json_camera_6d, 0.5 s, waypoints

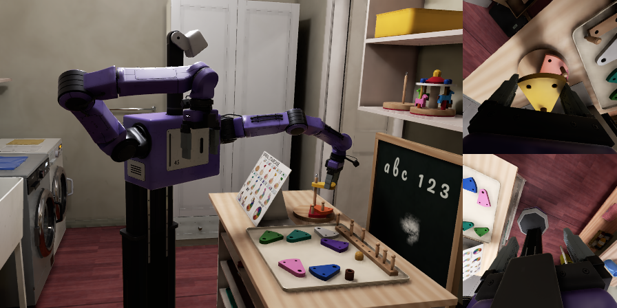R -89 -5 1209, -3 98 21, -69 13 -71, 94. L 474 145 1999, -17 94 29, -54 15 -83, 82. Base. Camera 1505, 3 -98 -21
{"right": {"position": [-0.089, -0.005, 1.209], "rotation": [0.722, 0.164, -0.672, -0.691, 0.127, -0.711], "gripper": 0.094}, "left": {"position": [0.474, 0.145, 1.999], "rotation": [0.822, 0.297, -0.485, -0.543, 0.153, -0.826], "gripper": 0.082}, "base": [0.000, 0.000, 0.000]}

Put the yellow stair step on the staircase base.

{"right": {"position": [-0.089, -0.005, 1.209], "rotation": [0.722, 0.165, -0.672, -0.691, 0.127, -0.711], "gripper": 0.094}, "left": {"position": [0.473, 0.186, 2.008], "rotation": [0.824, 0.287, -0.489, -0.544, 0.157, -0.825], "gripper": 0.072}, "base": [0.000, 0.000, 0.000]}
